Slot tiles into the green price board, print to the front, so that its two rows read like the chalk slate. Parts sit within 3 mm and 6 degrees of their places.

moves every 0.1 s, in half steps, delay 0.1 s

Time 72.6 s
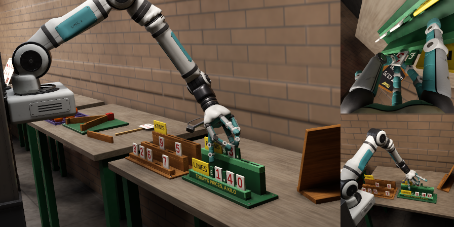C512 R540617635534578447585499553009t500488646i595469643m508510647r492510646l401468640e458486655

Rt500497501i507498494l494498495
R498492498i507498494l496499496
R498484498i508498493l495498496
R496470501l494498495
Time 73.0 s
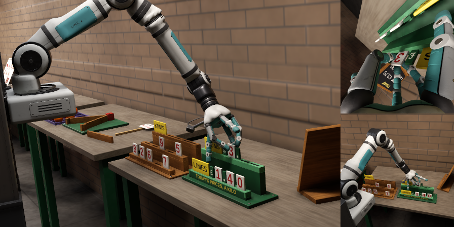C512 R540617635534578447585499553020t500481646i605466635m511515647r490514647l393465635e458486655

R491456506i505498496
R475454518
R452462535502500502500
R435474551505500503500
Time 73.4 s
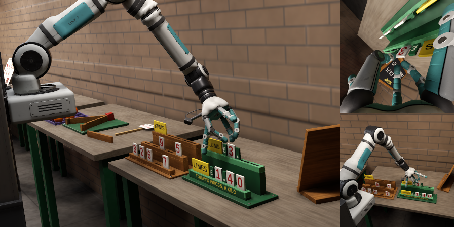C512 R537609637534578448585499553020t500482647i613463629m511515647r490514647l388464630e454480656

R424482557507500505500
R419490560509502506500
R417496563511502506500
R417502563511502506500
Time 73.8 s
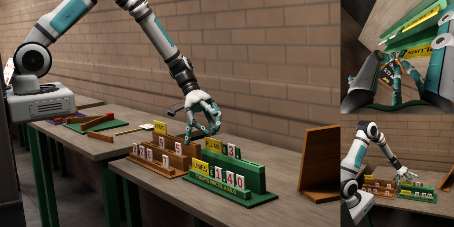C512 R522605649532582451585499553020t500482647i613463629m511515647r490514647l388464630e446472660

R417510563512500508500
R419522560512500508500
R423532559511502506500
R426542557511502506500
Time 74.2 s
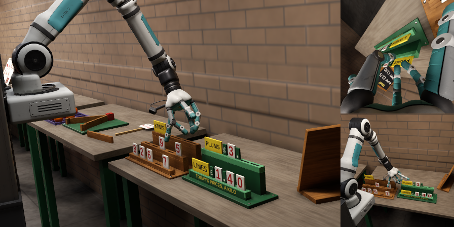C512 R505608663528586458585498552020t500482647i613463629m511515647r490514647l388464630e438467666

R428548554509500506500
R431556549507500505500
R436564546507500503500
R450568535
